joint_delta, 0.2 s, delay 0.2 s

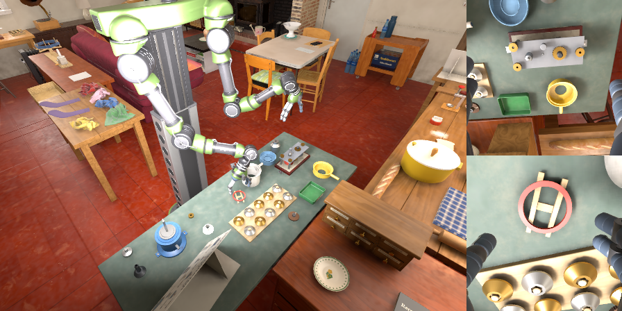R joints -43 13 66 -24 -112 -39, 397 19 847, -1 0 -100, 18 98 -1, 96, tips 0 -57 145, 12 56 146, -12 56 146. L joints 33 2 126 -29 -97 -144, 384 478 1109, 0 0 -100, 17 99 0, 126, tips 0 75 145, 12 -74 147, -12 -74 147. Torso joints 785. Base. Camera 1036 -610 1875, -55 51 -66, 70 71 -3

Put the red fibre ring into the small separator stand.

R488502458496550501500t500499500i500500500m500500500 B500500500
